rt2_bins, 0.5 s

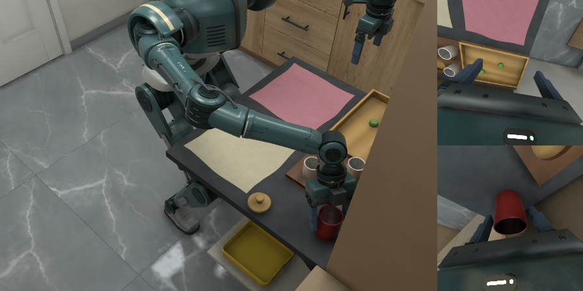R 671 -231 51, 29 -18 -94, 51 86 -1, 76. L 464 213 223, 0 0 -100, 0 100 0, 110. Base. Camera 889 -865 1001, -46 49 -74, 73 68 0

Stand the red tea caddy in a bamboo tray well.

0 128 128 128 128 128 128 128 128 128 128 128 128 128 0 128 128 128
